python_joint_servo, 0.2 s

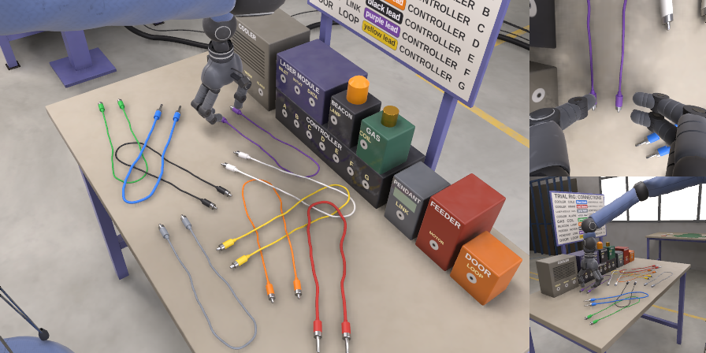R joints 84 27 -113 83 -58 -4 -28, 837 -124 39, 6 8 -100, -99 10 -5, 57, tips 0 -48 175, 15 31 161, -15 31 161. Torso joints 856. Base. Camera 93 -925 874, 53 47 -70, 66 -75 0
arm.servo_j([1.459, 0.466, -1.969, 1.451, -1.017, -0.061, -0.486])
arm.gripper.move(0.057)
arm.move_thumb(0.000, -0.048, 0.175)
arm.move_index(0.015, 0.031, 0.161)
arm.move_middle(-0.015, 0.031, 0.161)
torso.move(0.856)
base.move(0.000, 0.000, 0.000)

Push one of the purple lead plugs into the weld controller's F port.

arm.servo_j([1.456, 0.467, -1.970, 1.455, -1.011, -0.071, -0.486])
arm.gripper.move(0.038)
arm.move_thumb(0.000, -0.036, 0.160)
arm.move_index(0.015, 0.025, 0.160)
arm.move_middle(-0.015, 0.025, 0.160)
